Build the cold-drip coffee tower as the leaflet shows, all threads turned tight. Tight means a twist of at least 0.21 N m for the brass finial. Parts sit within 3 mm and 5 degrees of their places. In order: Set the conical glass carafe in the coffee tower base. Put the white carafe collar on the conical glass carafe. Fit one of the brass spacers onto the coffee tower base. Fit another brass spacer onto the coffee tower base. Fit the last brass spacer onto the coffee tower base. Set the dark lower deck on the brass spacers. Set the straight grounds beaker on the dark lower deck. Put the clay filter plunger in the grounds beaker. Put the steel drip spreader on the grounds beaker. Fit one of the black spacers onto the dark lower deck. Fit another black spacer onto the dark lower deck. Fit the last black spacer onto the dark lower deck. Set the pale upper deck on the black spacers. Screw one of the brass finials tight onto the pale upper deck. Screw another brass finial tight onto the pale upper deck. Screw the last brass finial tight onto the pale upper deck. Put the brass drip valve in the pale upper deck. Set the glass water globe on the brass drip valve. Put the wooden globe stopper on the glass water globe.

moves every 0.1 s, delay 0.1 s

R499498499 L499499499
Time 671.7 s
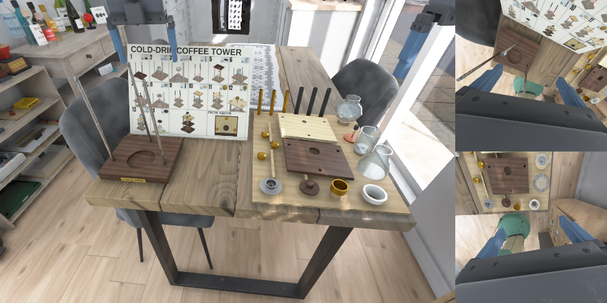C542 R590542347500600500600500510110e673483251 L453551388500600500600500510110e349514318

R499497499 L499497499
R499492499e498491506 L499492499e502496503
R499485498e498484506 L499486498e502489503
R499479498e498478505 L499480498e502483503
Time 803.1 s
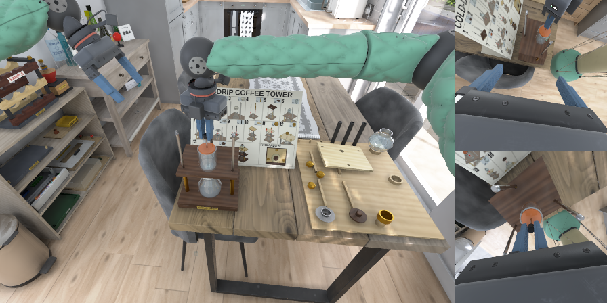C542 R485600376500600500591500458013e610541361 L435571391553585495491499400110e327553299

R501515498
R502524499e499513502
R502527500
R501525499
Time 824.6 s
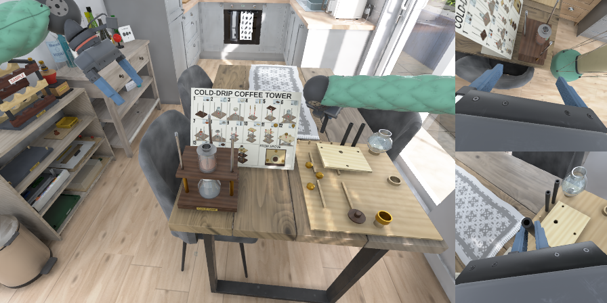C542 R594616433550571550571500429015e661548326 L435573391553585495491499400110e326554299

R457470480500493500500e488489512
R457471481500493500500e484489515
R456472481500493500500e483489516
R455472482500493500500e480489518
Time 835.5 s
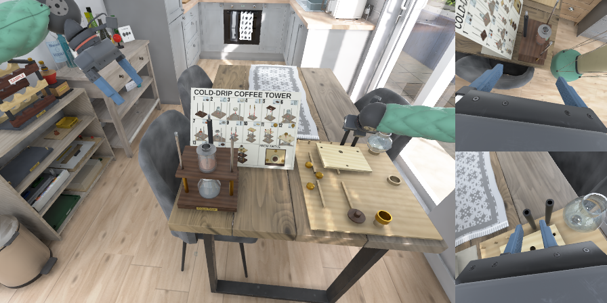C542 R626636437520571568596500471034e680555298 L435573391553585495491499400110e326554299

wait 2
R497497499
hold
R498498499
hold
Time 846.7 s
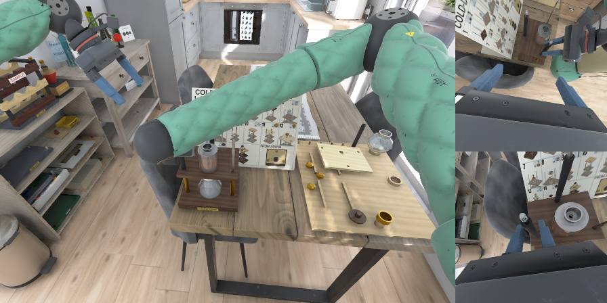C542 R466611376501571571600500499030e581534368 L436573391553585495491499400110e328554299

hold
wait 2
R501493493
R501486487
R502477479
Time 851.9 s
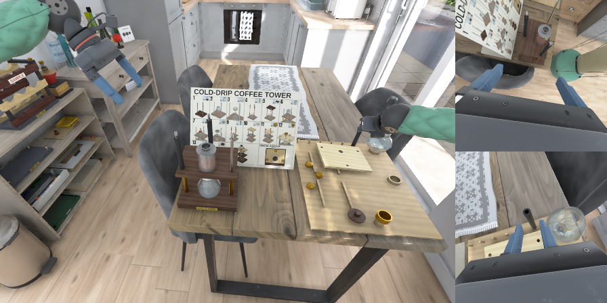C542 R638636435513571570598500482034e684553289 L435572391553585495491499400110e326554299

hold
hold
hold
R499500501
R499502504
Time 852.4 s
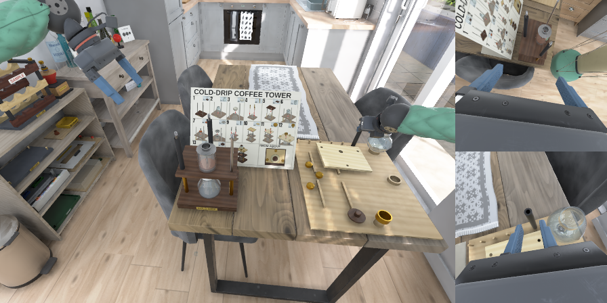C542 R637635435513571570598500482034e684553290 L435572391553585495491499400110e326554299

R500506509
R501509512
R501511513
R501511512
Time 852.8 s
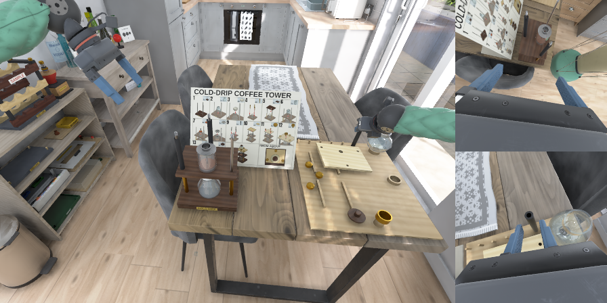C542 R638638439513571570598500482034e682554294 L435572391553585495491499400110e326554299

R501508509
R500504504
hold
hold
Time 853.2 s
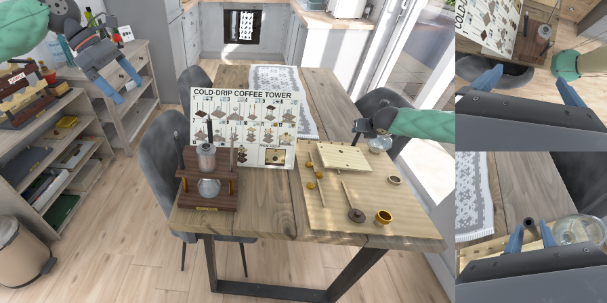C542 R638643444513571570598500482034e680555298 L435572391553585495491499400110e326554299

R500498499500500500476
hold
R499498499
hold
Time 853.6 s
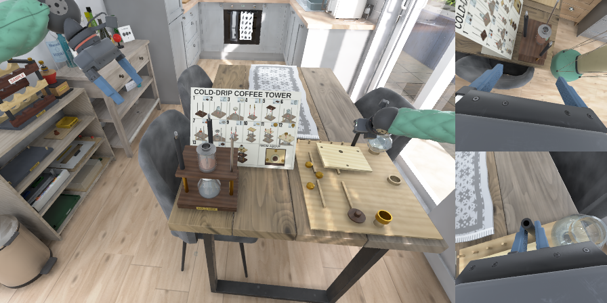C542 R639643444513571570598500482015e680555298 L435572391553585495491499400110e326554299

hold
hold
R498490499
R498481499
R497475498e498491503
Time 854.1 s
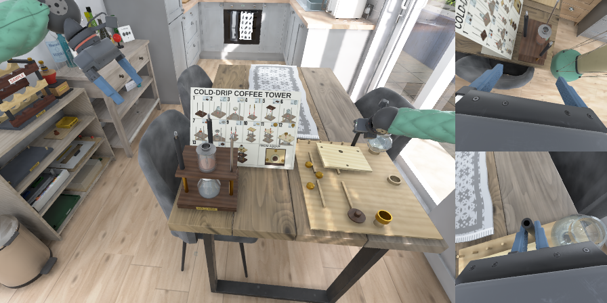C542 R638642444513571570598500482015e680554298 L434572391553585495491499400110e326554299

R494475496
R487477492
R480479488
R471479482
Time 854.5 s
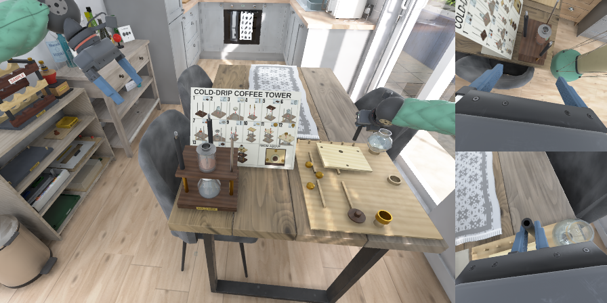C542 R635632442513571570598500482015e682551295 L435572391553585495491499400110e326554299

R462476477
R457474474e498494504
R456475473e497492506
R454475473e494492511
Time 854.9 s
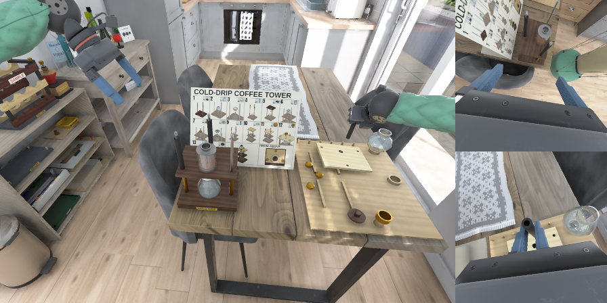C542 R621624433513571570598500482015e682551293 L435572391553585495491499400110e326554299

R454477473e493494513
R454475474e492492515
R456476475e491492517
R455474475e490492519
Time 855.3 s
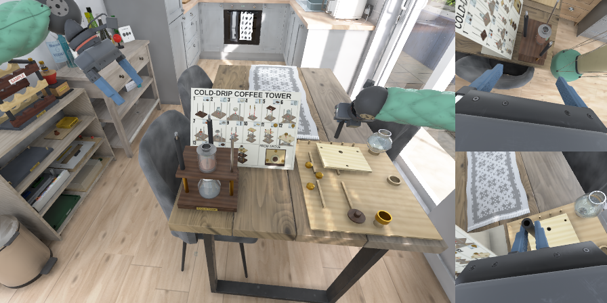C542 R602614422513571570598500482015e682548295 L435573391553585495491499400110e326554299

R455474475e488489521
R454474476500499500500e485486524
R455474477
R455472478
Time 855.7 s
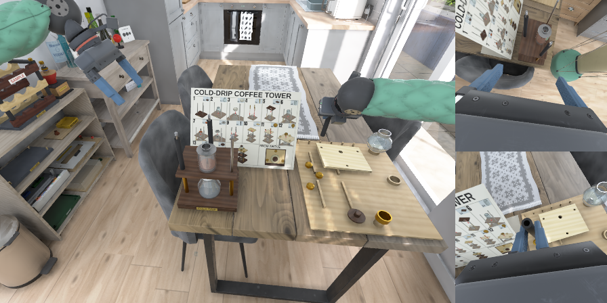C542 R583604412513570570598500482015e678543301 L435573391553585494491499400110e326554300

R455473478
R455472479e477481531
R455472479e474478532
R454471479500499500500e472478532
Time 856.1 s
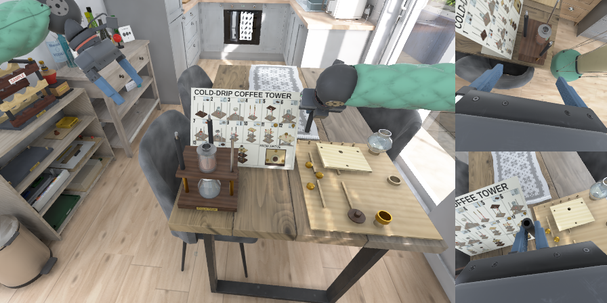C542 R564593403512571570598500482015e671536312 L435573391553585495491499400110e326554299

R454473479e470479532
R455475479e467479532
R455476478e465479532
R454478477e463479532
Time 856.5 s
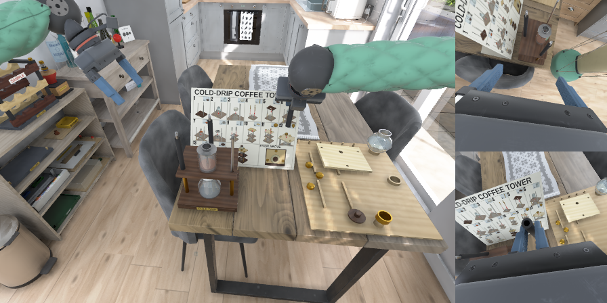C542 R544581394512570570599500483015e659526324 L435573391553585495491499400110e327554299

R454481476500499500500e459479531
R454483475e455482531
R453485475e454482530
R453489474e451485530
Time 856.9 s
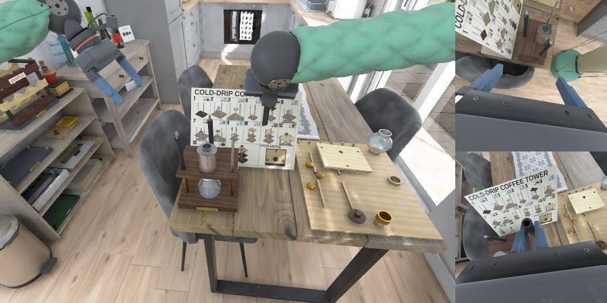C542 R524573384511570570599500484015e642516336 L435573391553585495491499400110e327554299

R456492475500499500500e453486526
R467497481
R481501488
R493504494
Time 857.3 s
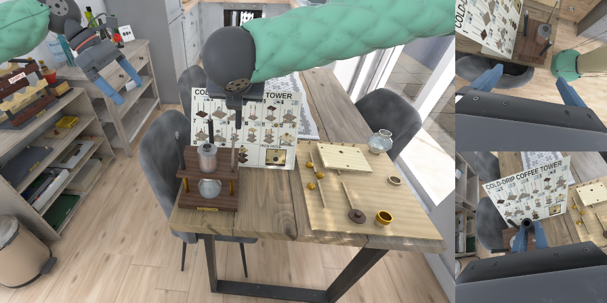C542 R505570374511570570599500485015e622509348 L435573391553585495491499400110e328554299

R500504497
R502503499
R501502499
hold
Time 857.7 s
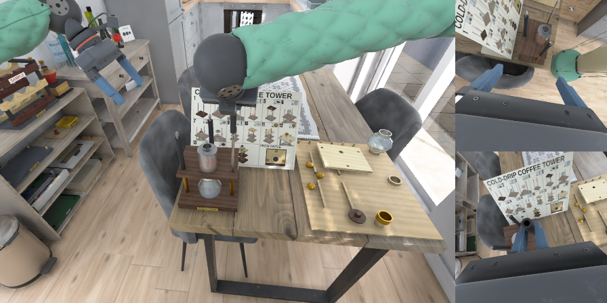C542 R504573373511571570599500485015e620510348 L435573391553585495491500400110e327554299

hold
R501499499
hold
hold
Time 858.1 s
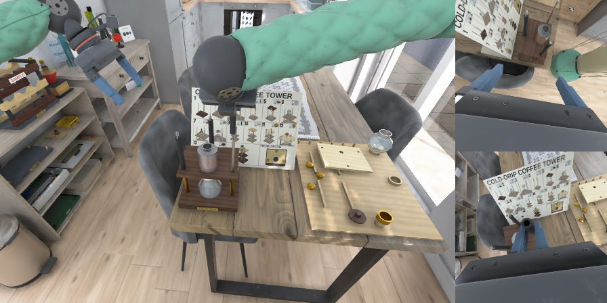C542 R504573373511570570599500485015e620510349 L435573391553585495491500400110e327554299

hold
hold
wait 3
R503499499
R504499499
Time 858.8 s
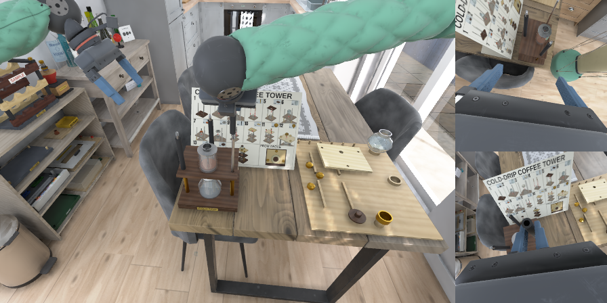C542 R504573373511570570599500485015e621510348 L435573391553585495491500400110e327554299

hold
hold
hold
hold
hold
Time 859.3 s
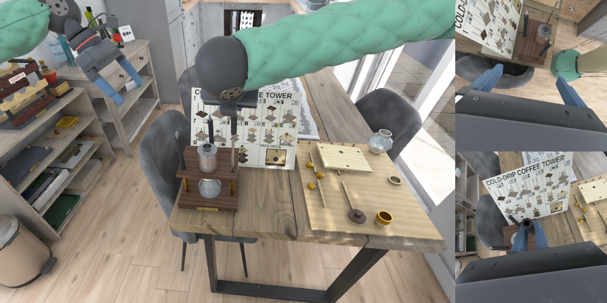C542 R504573373511570570599500485015e621510348 L435573391553585495491499400110e327554299

hold
R501500498
R501502498
R501503499500500501500
R501504499
R501504499
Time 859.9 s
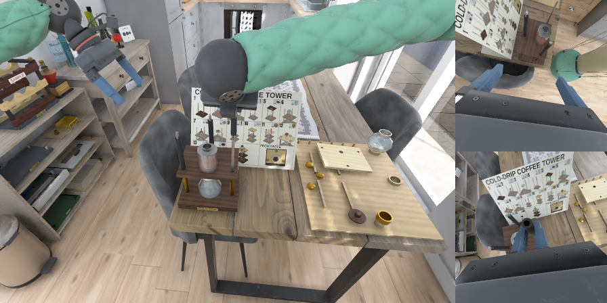C542 R504574373511570570599500485015e621511349 L435573391553585495491500400110e327554299

R501504499
hold
hold
hold
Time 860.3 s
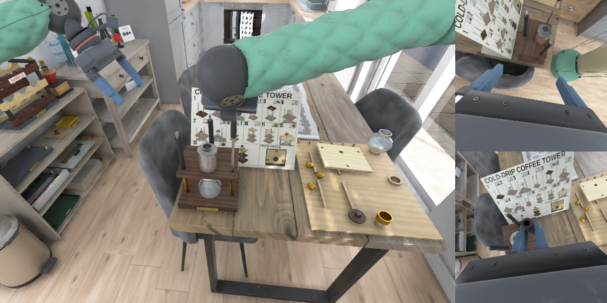C542 R504576373510571570599501485015e621512349 L435573391553585495491499400110e327554299

R501505498e498504503
R501513499e496508505
R501525499e495516508
R501540499e495525511
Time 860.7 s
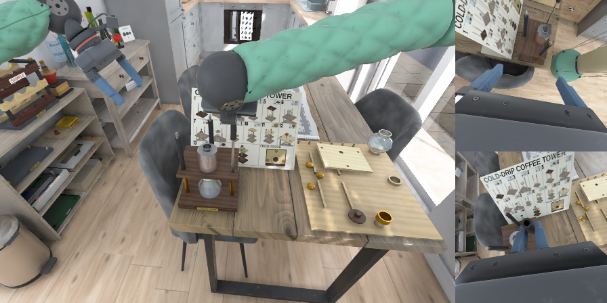C542 R504579373511570571599500485016e620514351 L435573391553585495491500400110e327554300

R501546501e494532513
R501543500e493528512
R502542498e492528511
R501538497e493527510
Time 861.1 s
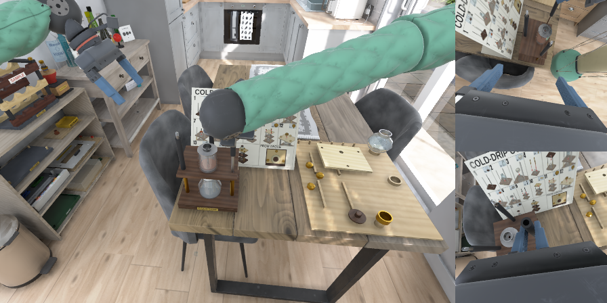C542 R504598373510571570599501485015e617525355 L435573391553585494491499400110e327554299

R501528498e495520507
R501518499e496515505
R501509498
R501504498500500500515
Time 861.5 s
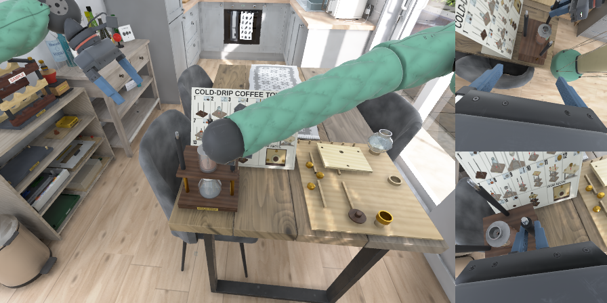C542 R504609373510571570599501485015e616531357 L435573391553585495491499400110e327554299

R501500499
hold
hold
hold
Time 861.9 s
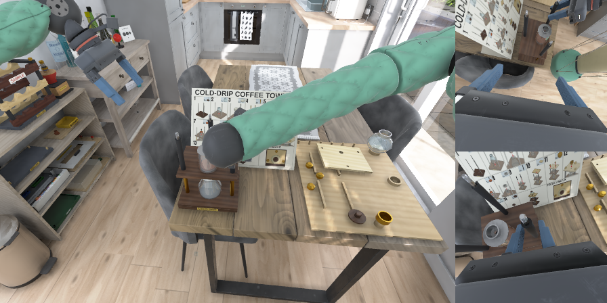C542 R504611373510571570599500485030e615532358 L435573391553585495491500400110e327554299

hold
R500493493
R500486487
R501476481e500488498
R504469478499499500540e503481493
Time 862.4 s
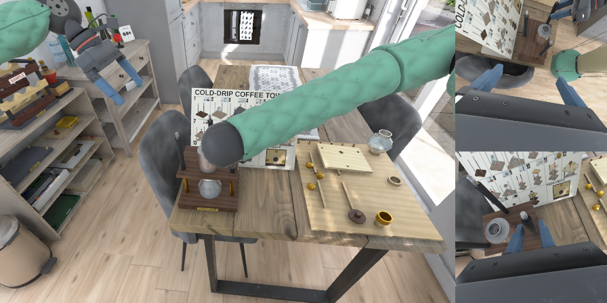C542 R504608370510571570599500485030e615531357 L435573391553585495491499400110e327554299

R507472483495496498500e512482489
R510478490491492496500e521489486
R512482495488490494500e526491485
R514484497487489494500e526491483
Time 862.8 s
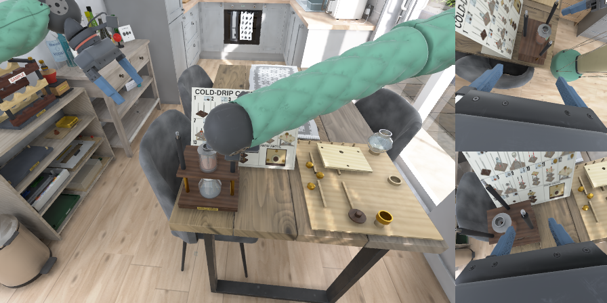C542 R506597364509575566600497491070e620522353 L435572391553585495491500400110e327554299

R515484499487489494500
R516482499486489494500
R518483499486489494500
R521486500487489494500
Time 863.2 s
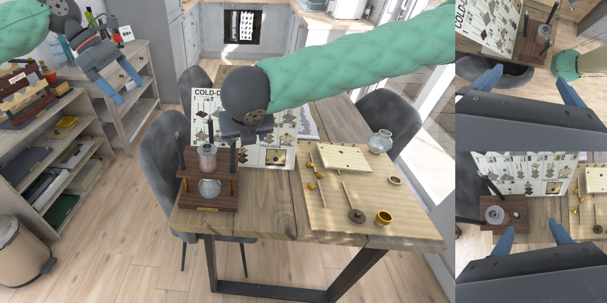C542 R512590363506586551599487510070e631518345 L435573391553585495491499400110e327554299

R525488502487488494500
R527491503487488494500
R532494506493487493500e525506482
R538497509499485493500e529508477
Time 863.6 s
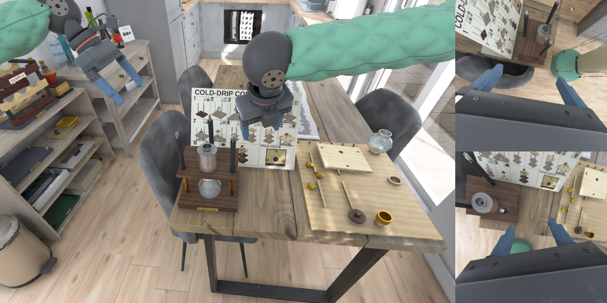C542 R522586364507594534594482530070e643518337 L435573391553585495491500400110e327554299

R544501511502484493500e535513472
R547505513503483493500e536516469
R549511514503483493500
R549517515503483493500
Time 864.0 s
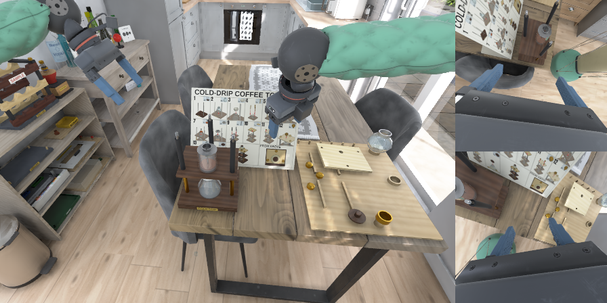C542 R542587370508592537580471553070e662525320 L435573391553585495491500400110e327554299

R546522515502485493500
R540524515503486493500
R533523514507489492500e517518481
R527521513512491491500e512514486
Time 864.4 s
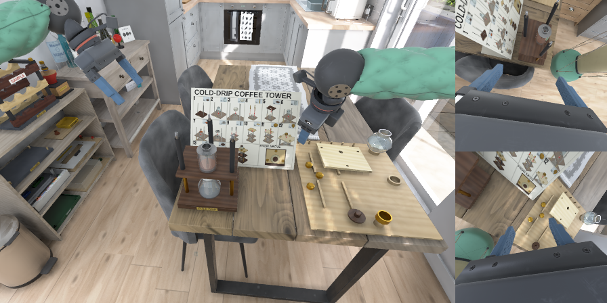C542 R559595376508591542565463567070e672533309 L435573391553585495491500400110e326554300

R524519512514492491500
R523521512515492491500
R523523512515492491500
R522525512515492491500
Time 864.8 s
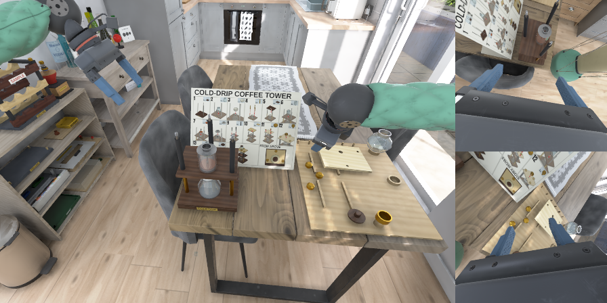C542 R570605382513580559550443566070e678541301 L435573391553585495491500400110e327554300

R522527513515492491500
R522529513515492491500e507517490
R521529513515492491500e504516493
R521529513515492491500e502517495
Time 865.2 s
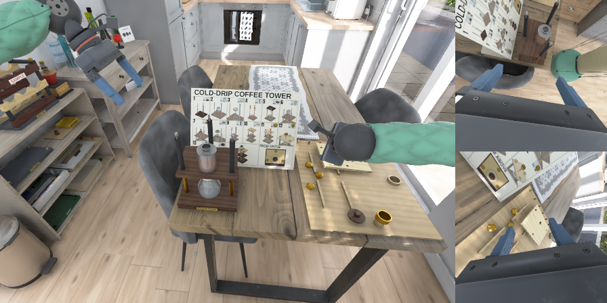C542 R580618389514563577533424556070e682549295 L435573391553585495491499400110e326554300

R519528512514492491500e503515496
R520528512515492491500
R517524511515492491500
R516523510514492491500
